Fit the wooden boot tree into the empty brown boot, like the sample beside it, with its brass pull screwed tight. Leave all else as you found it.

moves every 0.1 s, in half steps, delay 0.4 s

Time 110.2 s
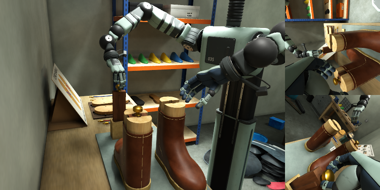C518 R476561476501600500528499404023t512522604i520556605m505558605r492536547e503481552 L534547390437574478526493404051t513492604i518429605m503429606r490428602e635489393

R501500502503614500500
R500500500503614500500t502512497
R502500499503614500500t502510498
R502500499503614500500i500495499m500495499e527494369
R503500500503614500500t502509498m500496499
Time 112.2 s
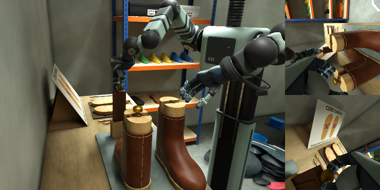C518 R476561476501600499449501586031t512518605i520560605m505562605r492536547e528483497 L534547390437574478526493404051t513492604i518429605m503429606r490428602e635489393

hold
Rr500500502
hold
hold
R502500506500498500500
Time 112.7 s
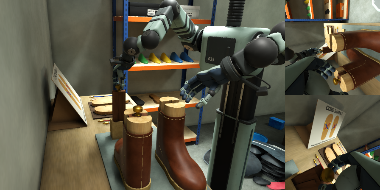C518 R476561476501600499449501586037t513515605i520564605m505564605r492533555e528483497 L534547390437574478526493404051t513492604i518429605m503429606r490428602e635489393

hold
R501498504500494500500
R500498503500476500500
R501498504500456500500
R501498504497428500500
R503498503497406500500
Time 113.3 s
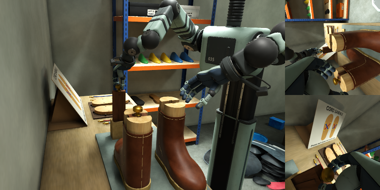C518 R476561476501600499447501585037t513515605i520564605m505564605r492534555e528482497 L534547390437574478526493404051t513492604i518429605m503429606r490428602e635489393

R504498502496396501500
R503500503496394501500
R501500502497394500500
R500500503497394500500
R500498503496394501500
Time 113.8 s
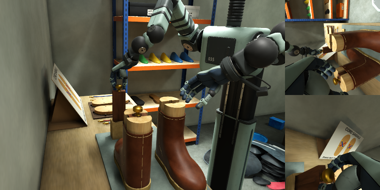C518 R476561476501600500405501533037t513515605i519564605m505564605r492534555e526468511 L535547390437574478526493404051t513492604i518429605m503429606r490428602e635489393

R499498506496394501500
R499498506497394500500
R498498504497394500500
R497498503497394500500
R497500503498392501500
